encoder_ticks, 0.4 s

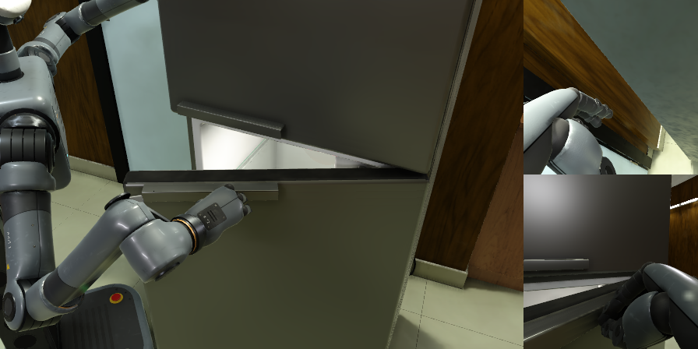R joints -12 41 61 118 108 -82 4, 401 -469 1049, 36 69 -63, 88 -3 48, 0, tips 16 45 122, 24 52 124, 6 50 124, -13 52 121. L joints 42 85 -12 116 78 -86 39, 560 334 1095, 0 0 -100, -100 0 0, 96, tips 17 13 122, 29 -106 123, 6 -107 125, -18 -107 121. Torso joints 555. Camera 201 -1128 1600, 31 76 -58, 92 -38 0
1915,2511,2745,3391,3280,1110,2093,0,16,45,122,24,52,124,6,50,124,-13,52,121,2521,3014,1915,3370,2941,1065,2492,96,17,13,122,29,-106,123,6,-107,125,-18,-107,121,555

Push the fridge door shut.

1957,2388,2649,3472,3310,1197,2060,0,16,42,122,24,53,124,6,51,124,-13,52,121,2522,3013,1915,3369,2941,1066,2491,96,17,13,122,29,-106,124,6,-107,125,-18,-107,121,555
